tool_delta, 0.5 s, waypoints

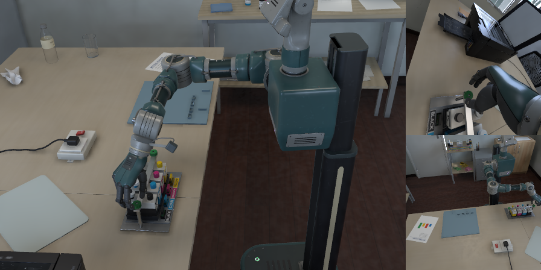R -238 892 969, 1 100 -2, -60 -1 -80, 35, tips 15 21 124, 24 71 125, 6 71 125, -10 41 66, -21 40 59. Base. Camera 1768, -3 57 82, 100 5 0

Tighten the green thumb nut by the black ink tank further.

R497497497501499410499t500500500m500501500r500499500l500499501
